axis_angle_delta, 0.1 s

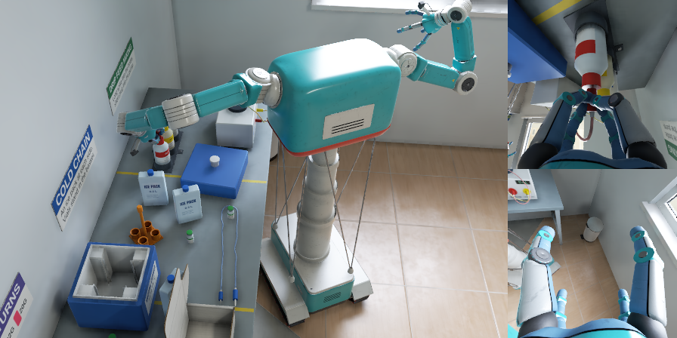R 177 -438 411, 67 34 -67, 18 -94 -29, 126, tips 0 -73 123, 72 0 123, 0 72 123, -72 0 123. L 222 604 167, 44 -49 -75, 18 87 -46, 5, tips 0 2 119, 7 0 121, 0 -17 121, -15 0 121. Base. Camera -1317 828 1485, 66 -27 -70, -37 -93 0

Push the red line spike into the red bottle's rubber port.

right position: 0.1 0.1 0.0; rotation: -0.29 0.95 -0.04 0.1; ring: 0.0 0.0 0.0
left position: 0.1 -0.2 -1.0; rotation: 0.21 0.98 0.01 0.3; gripper: 0.0; thumb: 0.0 -1.5 -1.1; index: -2.6 0.0 -2.1; middle: 0.1 2.7 -1.8; ring: 2.5 -0.2 -1.7
